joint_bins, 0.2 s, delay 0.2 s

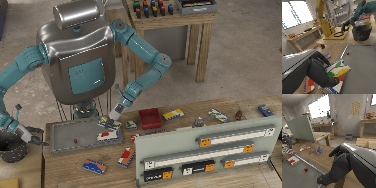R joints -27 42 37 120 96 -59 11, 360 -345 114, 7 76 -64, 100 -10 0, 50, tips 15 2 124, 15 91 126, 6 43 74. L joints 70 29 -72 102 79 -55 15, 441 -24 115, -29 -23 -93, -55 83 -4, 32, tips 18 -14 124, 16 -78 125, 6 -45 62. Torso joints 283. Base. Camera 1553 -500 1381, -64 38 -67, 52 86 -1

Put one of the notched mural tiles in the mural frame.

128 128 128 128 128 128 128 134 128 128 128 128 128 128 128 128 128 123 116 125 140 84 123 181 46 128 128 128 128 128 128 128 128 128 128 128 128 128
